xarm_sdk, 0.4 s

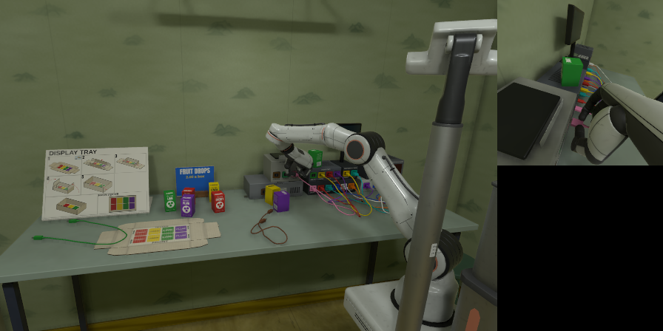R 766 138 935, 37 -2 -93, -7 -100 -1, 2, tips 24 51 154, 25 84 157, 9 64 89, -15 62 79, -32 60 72. Base. Camera -563 670 1391, 94 -21 -27, -21 -98 1
arm.set_servo_cartesian([765.8, 138.3, 935.1, -179.6, -21.8, -4.3])
arm.set_gripper_position(11)
arm.move_thumb(23.6, 50.9, 154.0)
arm.move_index(25.3, 83.5, 157.4)
arm.move_middle(8.9, 64.3, 88.8)
arm.move_ring(-14.7, 61.9, 78.7)
arm.move_little(-31.6, 59.7, 71.8)
base.move(0.0, 0.0, 0.0)

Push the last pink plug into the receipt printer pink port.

arm.set_servo_cartesian([771.8, 138.0, 934.4, -179.7, -21.7, -4.2])
arm.set_gripper_position(0)
arm.move_thumb(29.4, 76.0, 140.8)
arm.move_index(30.6, 58.3, 141.3)
arm.move_middle(8.9, 64.0, 88.4)
arm.move_ring(-15.0, 62.1, 78.2)
arm.move_little(-30.8, 59.6, 72.2)
base.move(-0.1, 0.0, 0.0)
